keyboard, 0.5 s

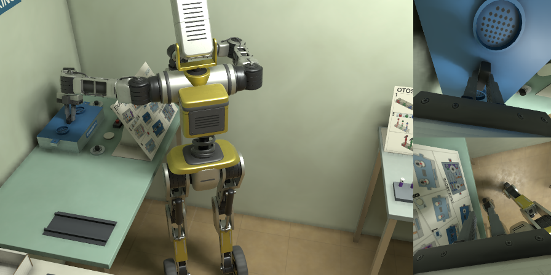R -147 1084 1750, 0 100 0, 98 0 -18, 26. L -662 1200 1737, -8 94 -33, 97 0 -23, 18. Base. Camera 2105, -1 61 79, 100 1 0

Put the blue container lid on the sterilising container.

L> r1 z12
